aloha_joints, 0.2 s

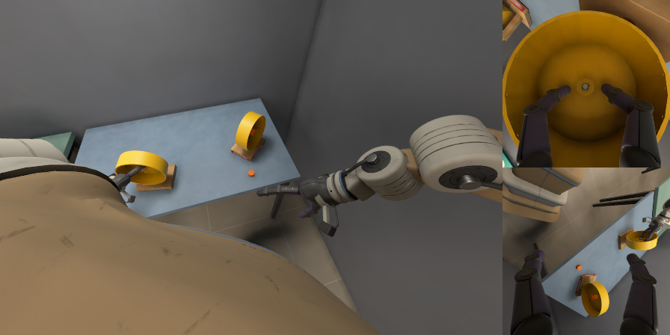R joints 85 16 -90 115 -58 0 84, 254 31 299, -16 52 -84, -20 81 55, 126, tips 0 -74 146, 0 74 147. L joints -45 22 42 82 -25 22 -22, 206 617 131, 89 18 -41, -41 69 -59, 48, tips 0 32 146, 0 -33 146. Torso joints 665. Base. Camera 75 35 721, 48 25 -84, 46 -89 0
[-0.785, 0.391, 0.739, 1.425, -0.443, 0.386, -0.381, 0.38, 0.000, 0.032, 0.146, 0.000, -0.033, 0.146, 1.491, 0.274, -1.573, 2.014, -1.006, 0.005, 1.469, 1.00, 0.000, -0.074, 0.146, 0.000, 0.074, 0.147, 0.665, 0.000, 0.000, 0.000]

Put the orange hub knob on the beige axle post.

[-0.816, 0.362, 0.745, 1.452, -0.440, 0.398, -0.389, 0.38, 0.000, 0.032, 0.145, 0.000, -0.032, 0.146, 1.491, 0.275, -1.573, 2.015, -1.006, 0.004, 1.469, 1.00, 0.000, -0.074, 0.146, 0.000, 0.074, 0.147, 0.665, 0.000, 0.000, 0.000]
